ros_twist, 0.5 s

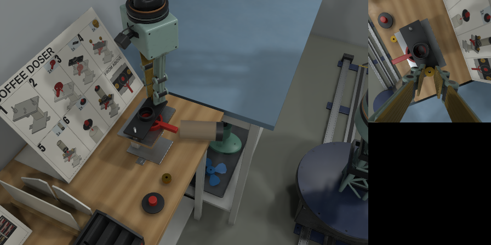R 707 459 976, 0 0 -100, 85 -53 -1, 24. Camera 368 1021 1629, 27 -58 -77, -91 -41 0

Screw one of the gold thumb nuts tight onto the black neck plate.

twist: {linear: {x: -0.001, y: 0.000, z: 0.000}, angular: {x: 0.00, y: 0.00, z: -0.01}}
gripper: {position: 0.039}
